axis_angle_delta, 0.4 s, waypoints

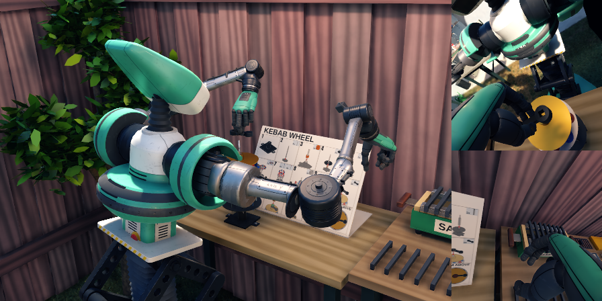R 540 -392 301, 5 16 -99, 94 -34 -1, 34, tips 15 22 124, 24 71 126, 6 71 126, -10 40 66, -22 39 59. L 429 64 341, -1 0 -100, 92 39 -1, 7, tips 15 -35 124, 23 -56 125, 6 -57 125, -10 -43 56, -22 -42 51. Base. Camera -680 -1113 888, 62 70 -36, 74 -67 -5

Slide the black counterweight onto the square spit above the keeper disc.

right position: 0.0 0.0 0.0; gripper: 3.4; thumb: 0.0 0.1 0.0; index: 0.0 0.0 0.0; middle: 0.0 0.0 0.0; ring: 0.0 0.0 -0.1; little: 0.1 0.1 -0.1
left position: -1.8 -3.8 0.1; rotation: 0.00 0.00 -1.00 14.3; gripper: 0.0; thumb: 0.2 -1.7 -0.6; index: -0.2 1.0 -0.4; middle: 0.0 0.6 -0.3; ring: 0.0 0.0 0.0; little: 0.1 0.1 0.1
base: 0.0 0.0 0.0
